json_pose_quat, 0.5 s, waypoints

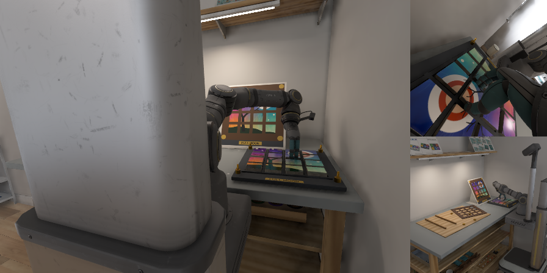R 432 -212 32, 0 0 -100, -100 0 0, 47, tips 13 9 104, 18 69 105, 4 68 105. Base. Camera -322 -174 273, 91 36 -22, 35 -93 -6
{"arm": {"position": [0.432, -0.212, 0.032], "rotation": [0.001, -0.708, 0.707, -0.001], "gripper": 0.047, "thumb": [0.013, 0.009, 0.104], "index": [0.018, 0.069, 0.105], "middle": [0.004, 0.068, 0.105]}, "base": [0.000, 0.000, 0.000]}

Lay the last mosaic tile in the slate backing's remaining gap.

{"arm": {"position": [0.430, -0.192, 0.062], "rotation": [0.002, -0.758, 0.652, -0.001], "gripper": 0.056, "thumb": [0.014, 0.002, 0.104], "middle": [0.004, 0.074, 0.106]}, "base": [0.000, -0.001, 0.000]}
